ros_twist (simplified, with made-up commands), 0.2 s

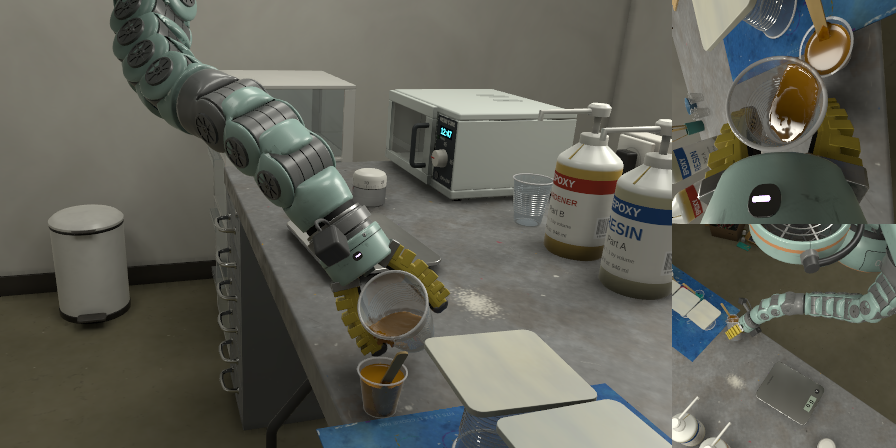R 116 -478 815, 3 -68 -73, -55 60 -58, 52. Camera -398 -669 1109, 83 44 -34, 48 -88 4

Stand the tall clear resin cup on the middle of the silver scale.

twist: {linear: {x: 0.046, y: 0.032, z: -0.002}, angular: {x: -0.03, y: 0.64, z: 0.04}}
gripper: {position: 0.050}
